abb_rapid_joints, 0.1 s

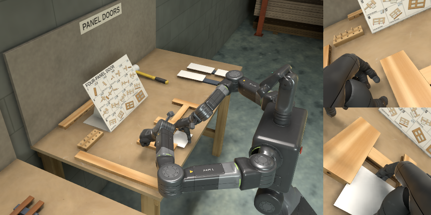R joints 91 36 -98 117 46 -78 88, 475 -85 16, 1 1 -100, 100 1 1, 88, tips 15 -5 125, 23 97 126, 7 98 126, -10 43 56, -22 42 50. L joints 90 37 -89 100 57 -60 78, 563 73 66, 1 -31 -95, -100 -2 0, 17, tips 15 -24 124, 15 -69 125, 6 -43 74, -10 -41 66, -22 -39 59. Torso joints 269. Base. Camera -14 1115 1100, 37 -74 -57, -89 -46 1
T_ROB_R: MoveAbsJ [91.0,35.5,-98.2,116.9,46.0,-78.3,88.2], vmax, fine, tool0;
T_ROB_R: g_MoveTo 87.8;
T_ROB_R: Set_thumb [14.8,-5.2,124.8];
T_ROB_R: Set_index [23.2,97.5,125.7];
T_ROB_R: Set_middle [6.5,97.8,125.6];
T_ROB_R: Set_ring [-10.2,43.3,55.6];
T_ROB_R: Set_little [-22.0,42.1,50.5];
T_ROB_L: MoveAbsJ [90.1,37.3,-89.2,100.1,57.3,-60.1,78.2], vmax, fine, tool0;
T_ROB_L: g_MoveTo 16.6;
T_ROB_L: Set_thumb [14.6,-24.5,124.2];
T_ROB_L: Set_index [15.2,-69.1,124.9];
T_ROB_L: Set_middle [5.8,-43.0,73.9];
T_ROB_L: Set_ring [-9.7,-40.6,65.5];
T_ROB_L: Set_little [-21.7,-38.9,59.2];
Set_torso [269.4];
Set_base [0.0,0.0,0.0];

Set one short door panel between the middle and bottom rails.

T_ROB_R: MoveAbsJ [91.0,35.6,-98.2,117.0,45.8,-78.3,88.3], vmax, fine, tool0;
T_ROB_R: g_MoveTo 89.1;
T_ROB_R: Set_thumb [14.6,-5.7,125.0];
T_ROB_R: Set_index [23.3,98.4,126.1];
T_ROB_R: Set_middle [6.6,98.6,125.6];
T_ROB_R: Set_ring [-10.3,43.5,55.5];
T_ROB_R: Set_little [-21.4,41.6,50.9];
T_ROB_L: g_MoveTo 16.4;
T_ROB_L: Set_thumb [14.7,-24.2,124.3];
T_ROB_L: Set_index [15.1,-68.9,124.8];
T_ROB_L: Set_middle [5.7,-43.2,74.2];
T_ROB_L: Set_ring [-9.7,-40.6,65.6];
T_ROB_L: Set_little [-21.4,-38.9,59.1];
